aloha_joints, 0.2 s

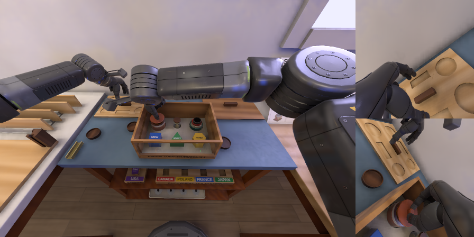R joints 122 4 -98 91 69 -78 69, 549 86 94, 7 -17 -98, 95 32 1, 2, tips 15 34 124, 16 58 126, 7 45 63, -10 43 56, -22 42 51. L joints 115 42 -102 72 79 -56 35, 711 285 64, 0 0 -100, -100 1 0, 83, tips 15 0 124, 23 -97 126, 6 -97 125, -10 -40 66, -21 -39 60. Torso joints 137. Base. Head 0 32. Camera 204 2 430, 69 0 -72, 0 -100 0
[2.008, 0.739, -1.784, 1.261, 1.385, -0.981, 0.604, 0.86, 0.015, 0.000, 0.124, 0.023, -0.097, 0.126, 0.006, -0.097, 0.125, -0.010, -0.040, 0.066, -0.021, -0.039, 0.060, 2.127, 0.075, -1.717, 1.591, 1.206, -1.353, 1.203, 0.02, 0.015, 0.034, 0.124, 0.016, 0.058, 0.126, 0.007, 0.045, 0.063, -0.010, 0.043, 0.056, -0.022, 0.042, 0.051, 0.137, 0.000, 0.000, 0.000, -0.002, 0.561]

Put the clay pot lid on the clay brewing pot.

[2.006, 0.739, -1.784, 1.261, 1.383, -0.979, 0.606, 0.65, 0.015, -0.012, 0.124, 0.023, -0.086, 0.126, 0.006, -0.085, 0.125, -0.010, -0.041, 0.066, -0.021, -0.039, 0.060, 2.121, 0.073, -1.721, 1.590, 1.203, -1.351, 1.198, 0.00, 0.017, 0.049, 0.119, 0.019, 0.042, 0.120, 0.007, 0.045, 0.062, -0.011, 0.042, 0.056, -0.022, 0.042, 0.051, 0.137, 0.000, 0.000, 0.000, -0.003, 0.559]
